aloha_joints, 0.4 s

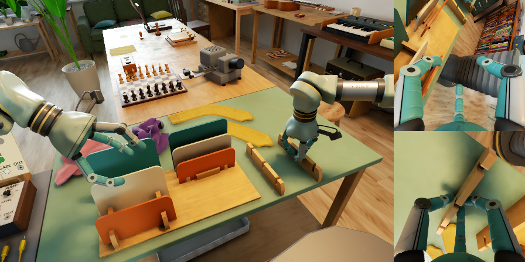R joints 66 62 -77 97 -139 104 103, 469 -412 34, -1 -8 -100, 18 98 -9, 20, tips 0 -21 146, 12 11 144, -12 11 143. L joints 83 30 -72 69 -91 113 -115, 524 84 242, -37 -64 -67, -34 -58 74, 76, tips 0 46 147, 40 -23 147, -40 -23 147. Torso joints 365. Base. Camera 137 108 574, 71 -35 -61, -50 -87 -8
[1.441, 0.528, -1.251, 1.204, -1.591, 1.976, -2.007, 0.54, 0.000, 0.046, 0.147, 0.040, -0.023, 0.147, -0.040, -0.023, 0.147, 1.148, 1.076, -1.347, 1.694, -2.421, 1.812, 1.806, 0.14, 0.000, -0.021, 0.146, 0.012, 0.011, 0.144, -0.012, 0.011, 0.143, 0.365, 0.000, 0.000, 0.000]

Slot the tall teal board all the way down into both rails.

[1.441, 0.528, -1.251, 1.203, -1.591, 1.976, -2.009, 0.54, 0.000, 0.046, 0.147, 0.040, -0.023, 0.147, -0.040, -0.023, 0.147, 1.287, 1.032, -1.386, 1.726, -2.417, 1.939, 1.652, 0.26, 0.000, -0.027, 0.146, 0.023, 0.013, 0.147, -0.022, 0.013, 0.146, 0.365, 0.000, 0.000, 0.000]
